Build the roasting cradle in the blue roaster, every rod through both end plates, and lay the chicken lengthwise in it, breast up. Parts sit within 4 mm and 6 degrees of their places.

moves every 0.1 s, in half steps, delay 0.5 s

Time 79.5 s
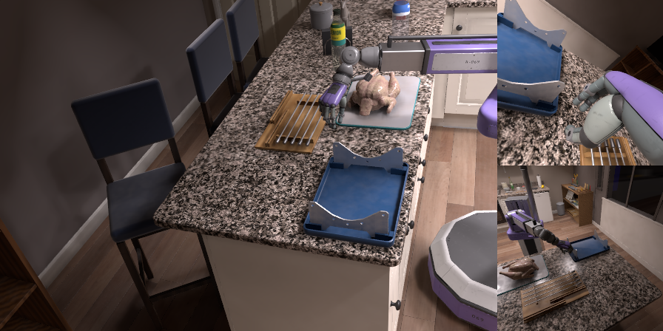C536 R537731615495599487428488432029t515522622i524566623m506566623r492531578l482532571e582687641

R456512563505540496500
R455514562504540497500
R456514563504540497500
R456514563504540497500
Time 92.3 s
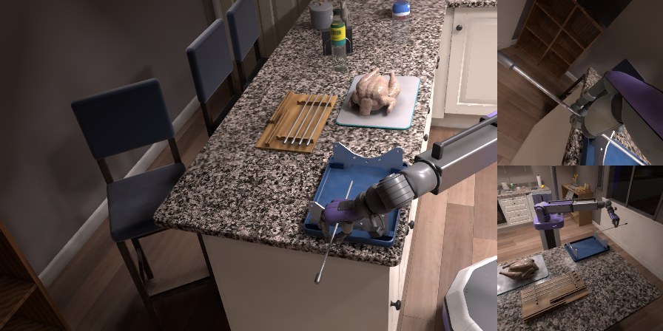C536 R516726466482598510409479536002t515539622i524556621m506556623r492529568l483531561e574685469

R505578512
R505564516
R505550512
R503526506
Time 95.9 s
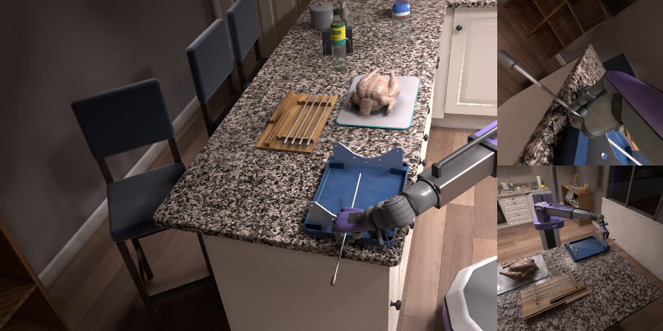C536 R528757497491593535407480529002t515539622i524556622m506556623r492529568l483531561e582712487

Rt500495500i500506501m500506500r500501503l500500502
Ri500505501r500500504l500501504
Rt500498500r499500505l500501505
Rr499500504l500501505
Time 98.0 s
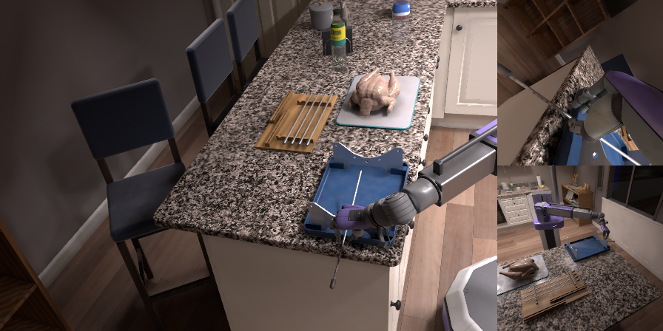C536 R529752495491593535407480530016t515532622i524563623m506563623r492531578l482532570e582708486

R536456588
R534478578
R524486558
R513492531
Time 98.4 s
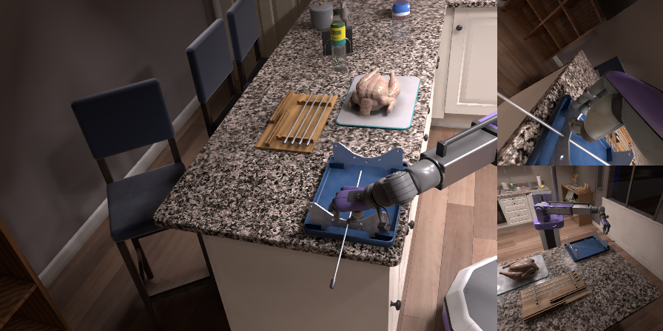C536 R529735497491593535407480529016t515532622i524563623m506563623r492531578l482532570e583693488

hold
hold
hold
hold
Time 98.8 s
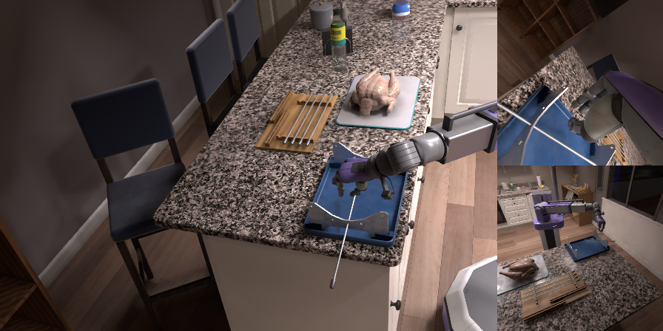C536 R535725512491593535406480529016t515532622i524563623m506563623r492531578l482532570e589685501

Rm500499499
Rt500496501i500506501m500497498
Rt499483503i498519501m499488491
Rt500469502i497531499m499481483
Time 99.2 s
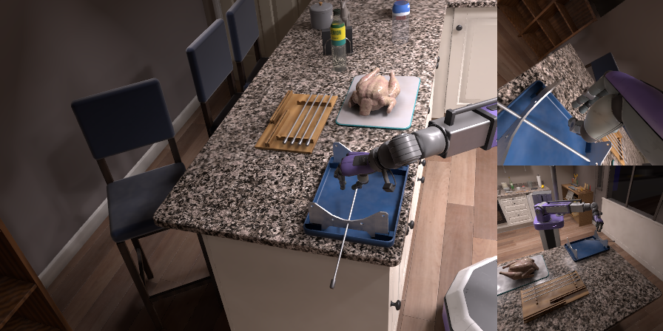C536 R536724516491593535407480529016t515532622i524563623m506563623r492531578l482532570e591684504

Rt500465499i494532495m499479473
Rt501474497i495522495m501487477
Rt500486497i495510496m501493485
hold
Rm500499495
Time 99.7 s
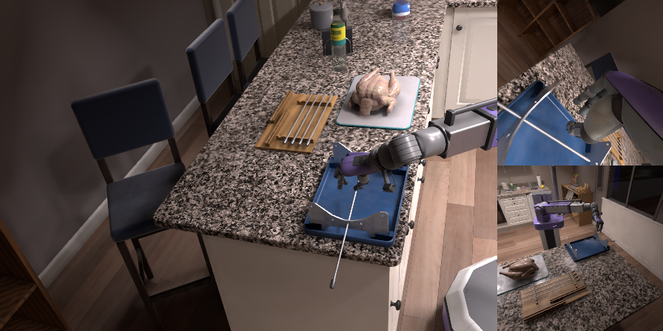C536 R536724516491593535407480529028t515522624i523576624m506555617r492531578l482532570e591684504

Rt500501500i499496501
R502504505499502497500t500504500i499484498
R503508508497504492500t500507500i500480492
R502518517495506484500t500509500i501483486
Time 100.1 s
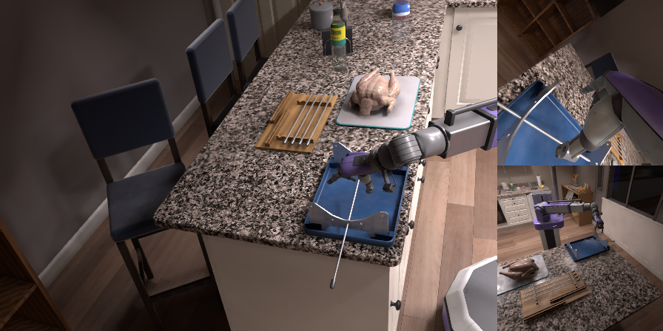C536 R536724516491593535407480529064t515491622i516603618m506536591r492531578l482532570e591684504

R504526522493510478500t500510500i502488489
R503534529491512473500t500510495i502490494
R504538531491514470500t500511488i501490498
R503540533490514468500t500510486i501490499
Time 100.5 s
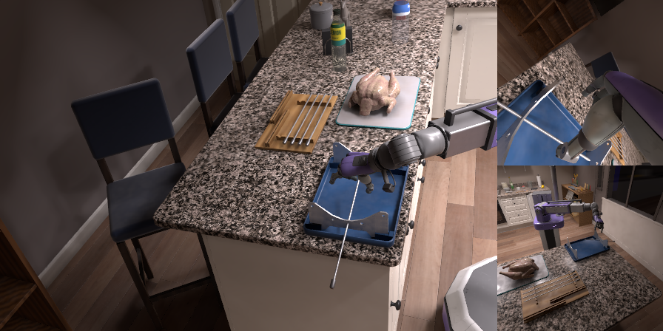C536 R536725517494594535406482531053t515494622i515588616m506536587r492531578l482532570e590685505

R504538531491514469500t501510489i501490499
R506540528493512474500t501510493i500495500
R510544523494508481500t501510496i500496500
R513544518t501510498
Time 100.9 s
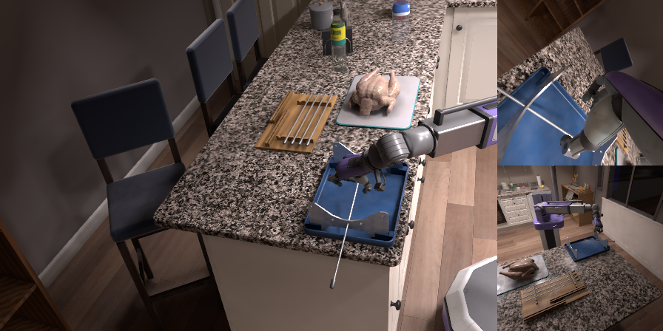C536 R537730521509595531407497537034t515506619i517575606m506536587r492531578l482532570e585685507

R515538514499502497500t501510499
R512526508t500502500i500498499
Rt500498500i500500499
Rt501500500
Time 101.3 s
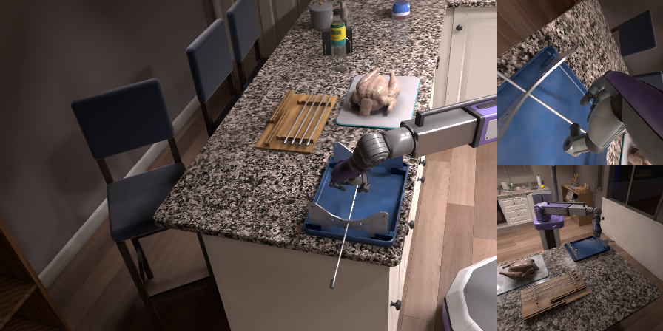C536 R539740526531592523412518545014t516521605i518564605m506536587r492531578l482532570e574689514

Rt501504499i500501500
Rt500505500
R504500502t500501499i500499500
R505506503i500500501
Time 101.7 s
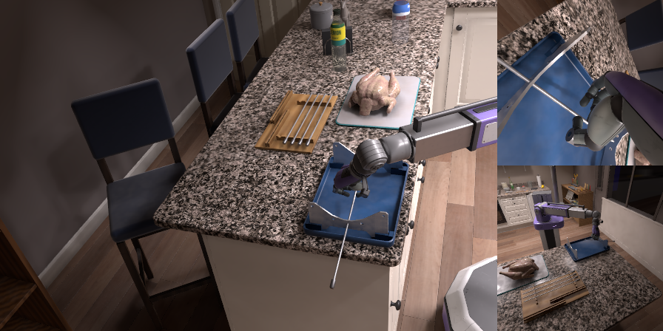C536 R541746528532592523413519545007t517527604i518562604m506536587r492531578l482532570e575694515

R506514505t500499500
R508518506t500503499i500498499m500499498r500500498l501500499
R508516506t500505499i500496498m501498496r500499496l501499496
R507510504t500501500i500501500m500500499r500500499l501500500
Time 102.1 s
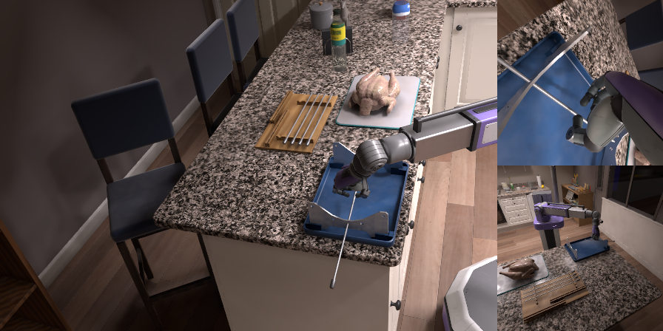C536 R541746528532592523413519545004t518531604i518563604m506536587r492531578l482532570e575694515

Rt500500501i500502501m500501502r500500501l500501502
hold
Rt500501501i500497500
Rt500505500i500495499
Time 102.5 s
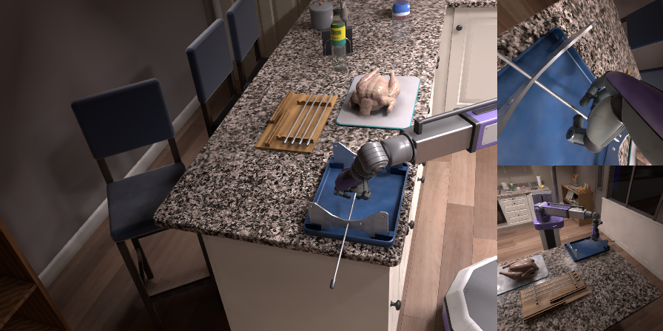C536 R542748529532592523413519545002t518532603i518562604m506536586r492531577l482532569e576696516

hold
Ri501495499
Rt500502500i501495499
Rt500502500i501495499
